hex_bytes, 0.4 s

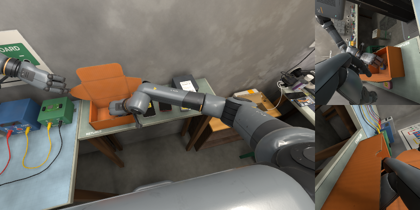R -194 597 375, -10 86 49, -99 -7 -8, 27, tips 17 13 123, 25 68 125, 6 45 64, -14 43 57. L -392 417 388, 33 78 53, -84 0 54, 21, tips 17 -20 123, 26 -72 125, 6 -44 75, -13 -40 67. Base. Head -12 55. Camera 620, 0 82 57, 100 0 0

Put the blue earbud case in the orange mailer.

8008008008008008009487FF7B980080F8C57FD8007F38587FE7F883C800800800800800800C8B800800800800800800800800800800800800800800800800800
